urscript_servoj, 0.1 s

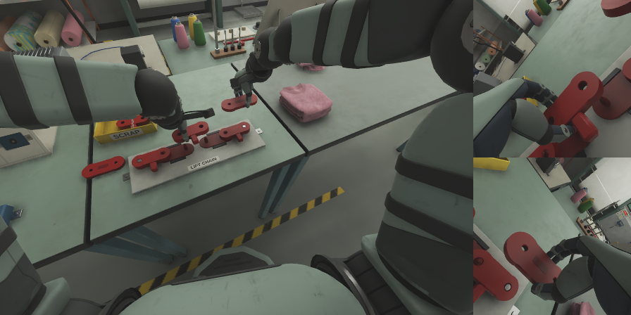R joints 155 1 16 96 5 -24 -9, 570 -99 126, -1 -1 -100, 96 28 -1, 43, tips 12 13 104, 20 68 105, 5 68 106, -8 36 47. L joints 142 14 55 111 64 -4 17, 505 94 76, 2 -4 -100, -96 -28 -1, 37, tips 13 -12 105, 20 -62 105, 5 -62 105, -8 -36 47. Torso joints 535. Base. Camera 126 -11 457, 57 -9 -82, -15 -99 0
servoj([2.7122, 0.0169, 0.2746, 1.6726, 0.0929, -0.4145, -0.1498]) # right
rq_move(119) # right
set_thumb([0.012, 0.013, 0.104]) # right
set_index([0.020, 0.068, 0.105]) # right
set_middle([0.005, 0.068, 0.106]) # right
set_ring([-0.008, 0.036, 0.047]) # right
servoj([2.4835, 0.2517, 0.9629, 1.9425, 1.1123, -0.0640, 0.3014]) # left
rq_move(138) # left
set_thumb([0.013, -0.012, 0.105]) # left
set_index([0.020, -0.062, 0.105]) # left
set_middle([0.005, -0.062, 0.105]) # left
set_ring([-0.008, -0.036, 0.047]) # left
set_torso([0.535])
set_base([0.000, 0.000, 0.0000])

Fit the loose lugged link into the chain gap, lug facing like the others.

rq_move(167) # right
set_thumb([0.015, 0.045, 0.094]) # right
set_index([0.019, 0.052, 0.102]) # right
set_middle([0.004, 0.052, 0.101]) # right
set_ring([-0.008, 0.035, 0.047]) # right
servoj([2.4702, 0.2367, 0.9627, 1.9744, 1.1053, -0.0341, 0.3212]) # left
rq_move(185) # left
set_thumb([0.016, -0.045, 0.095]) # left
set_index([0.018, -0.046, 0.101]) # left
set_middle([0.004, -0.047, 0.100]) # left
set_base([0.000, 0.000, -0.0001])
